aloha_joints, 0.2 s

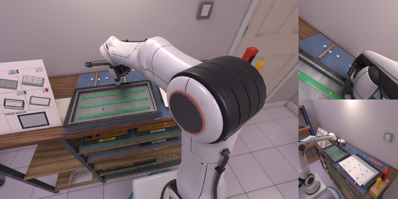R joints -21 6 102 -34 42 25, 650 196 58, 4 1 -100, 100 -1 4, 7, tips 24 46 154, 25 87 156, 8 62 105, -14 57 93, -30 55 84. Torso joints 320. Base. Head -11 46. Camera 20 141 538, 68 -14 -72, -20 -98 0
[-0.369, 0.109, 1.786, -0.585, 0.736, 0.439, 0.05, 0.024, 0.046, 0.154, 0.025, 0.087, 0.156, 0.008, 0.062, 0.105, -0.014, 0.057, 0.093, -0.030, 0.055, 0.084, 0.320, 0.000, 0.000, 0.000, -0.200, 0.801]

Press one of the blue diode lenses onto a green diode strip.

[-0.313, 0.226, 1.650, -0.534, 0.723, 0.357, 0.05, 0.024, 0.046, 0.154, 0.025, 0.087, 0.156, 0.008, 0.062, 0.105, -0.014, 0.057, 0.094, -0.029, 0.055, 0.085, 0.320, 0.000, 0.000, 0.000, -0.199, 0.800]
